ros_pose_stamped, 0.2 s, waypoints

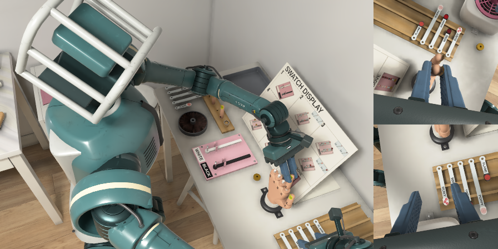R 535 -251 973, -12 52 -84, 98 22 0, 44. L 531 -69 1010, 26 -49 -83, -89 -46 -1, 15. Base. Camera 147 -567 1930, 9 62 -78, 99 -14 0
right_pose: {position: {x: 0.5349, y: -0.2513, z: 0.9726}, orientation: {x: -0.601, y: -0.749, z: -0.173, w: 0.219}}
right_gripper: {position: 0.0436}
left_pose: {position: {x: 0.5314, y: -0.0690, z: 1.0096}, orientation: {x: 0.816, y: -0.500, z: 0.249, w: 0.147}}
left_gripper: {position: 0.0147}
base: {forward: 0.0000, left: 0.0000, turn_left: 0.000}

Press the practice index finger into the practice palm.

left_pose: {position: {x: 0.5314, y: -0.0690, z: 1.0036}, orientation: {x: 0.816, y: -0.500, z: 0.249, w: 0.147}}
left_gripper: {position: 0.0004}
base: {forward: -0.0001, left: 0.0001, turn_left: 0.000}
